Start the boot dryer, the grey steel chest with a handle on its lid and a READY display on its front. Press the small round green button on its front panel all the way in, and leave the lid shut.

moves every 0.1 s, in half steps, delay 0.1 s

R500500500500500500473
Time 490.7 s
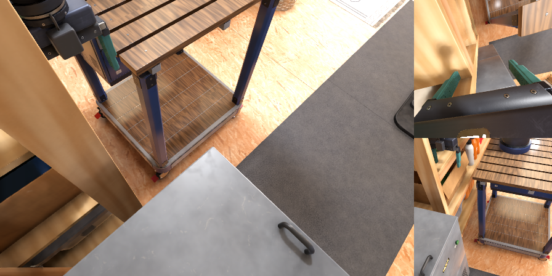C562 R451591326508599493574498567110e435428399

R508500509
R517500525500500500460
R540504548499498503460
R568510572499494505460
R592520581499482514466
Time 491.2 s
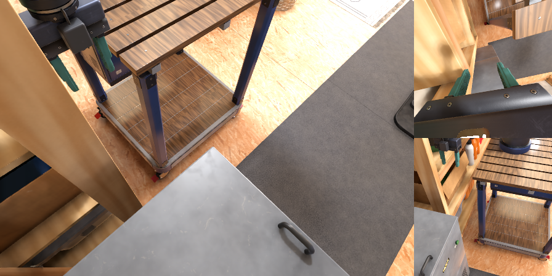C562 R455591331508599493574499568051e437427401

R604530578498470524460e568502504
R613540561497458534500e582514477
R614548544496452540500e592526455
R616554524495450542500e603538435
R614556509493450543500e616550429
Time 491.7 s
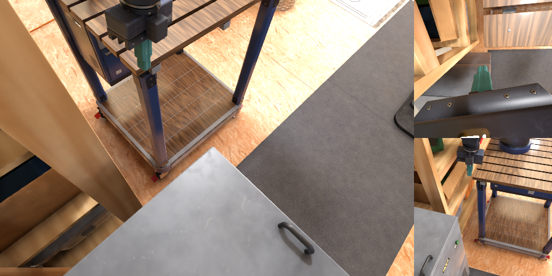C562 R479600345487599490550515585000e455430397

R613560494493448543500e632560429
R613564483493446543500
R613568471494446545500
R613572459494446545500
R609572448492446546500
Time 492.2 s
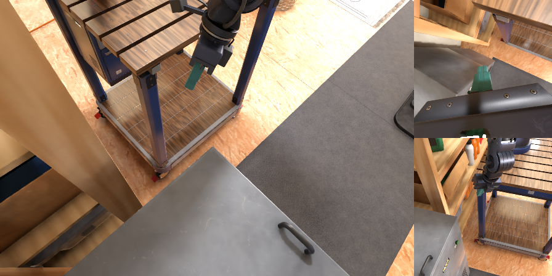C562 R502613341462590477508528596000e484445383

R603574439492444546500
R598576431492444546500
R595576421494444545500
R587576414494446545500
R574570413495450542500
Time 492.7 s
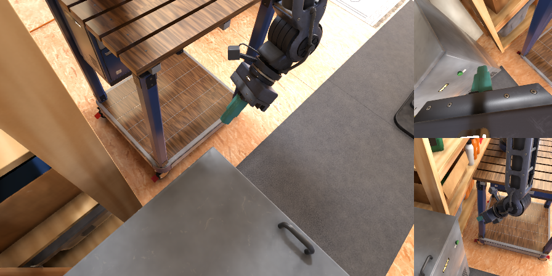C562 R523628327449573455462527588000e512469374

R559562419495454538500
R546550429495462531500e570586493
R533540441495470524500
R521528457497480515500
R509518472499486510500
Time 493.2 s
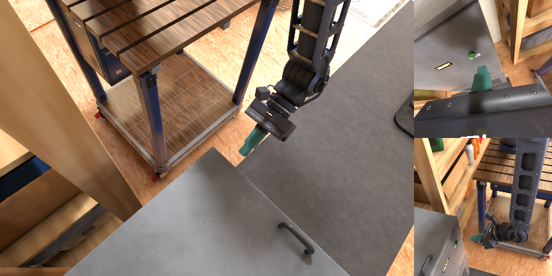C562 R533639313448560440436518574000e526486371

R503508485
R500502493499496503500
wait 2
R500500500
hold
R498504492
R491510480
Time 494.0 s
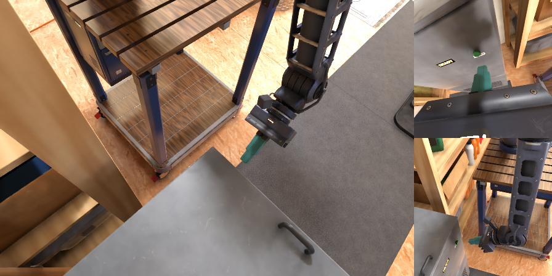C562 R533640311448559438433517572000e527488371

R485516467
R480520458
R479518457
R477516460
R479510468
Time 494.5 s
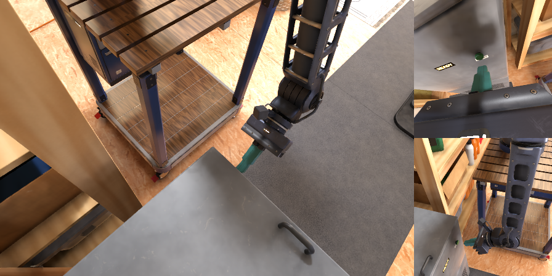C562 R530643304448559438433517572000e526492367

R480504474
R483500480
R486500485
R488500488
R489500490
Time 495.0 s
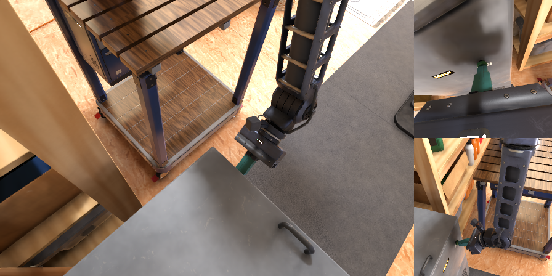C562 R527644299448559438433517572000e525492365

hold
hold
R506498506502500499500
R522496522505500497537
R551480551509500492500
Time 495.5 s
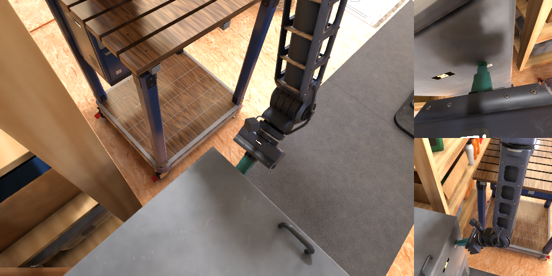C562 R527644299449560438433517572000e524491365

R576464574513500487540
R582446580517500485540
R572436571518500487540
R557436557515500489540
R544442544511500491540
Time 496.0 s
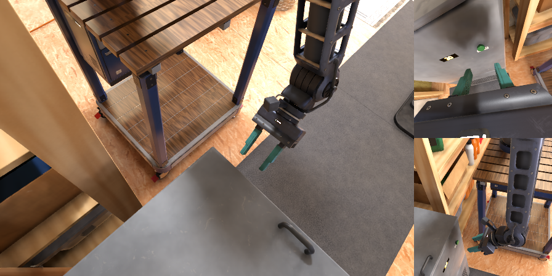C562 R539637312454569444434515573061e521482369

R531456528508500493529
R520470518507502496500
hold
hold
R501498502
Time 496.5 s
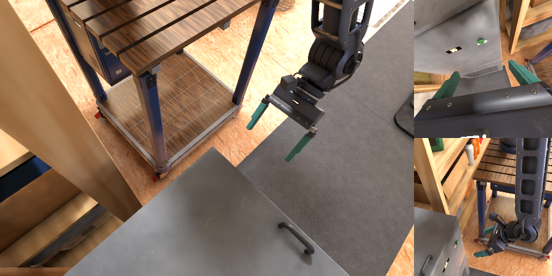C562 R546628318456574448435514575109e516475372

hold
hold
hold
hold
hold
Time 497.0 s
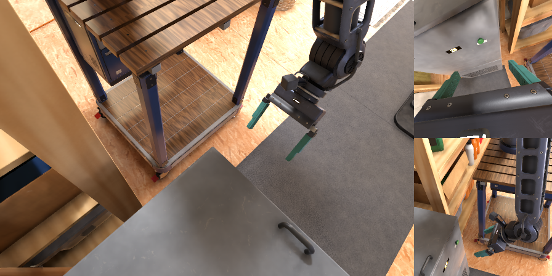C562 R546628318456574449435513575109e516475372

hold
hold
hold
hold
hold
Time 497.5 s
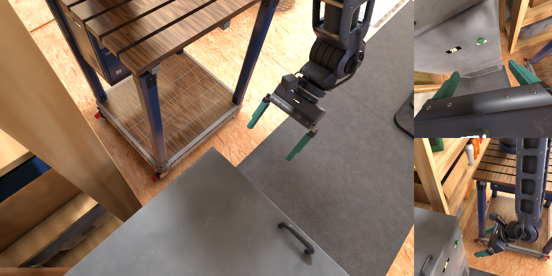C562 R546628318456574449435513575109e516475372

hold
hold
hold
hold
hold
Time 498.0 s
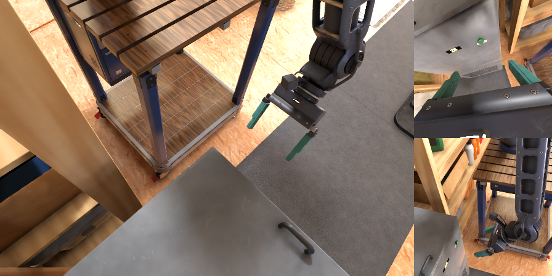C562 R546628318456574449435513575109e516475372

done
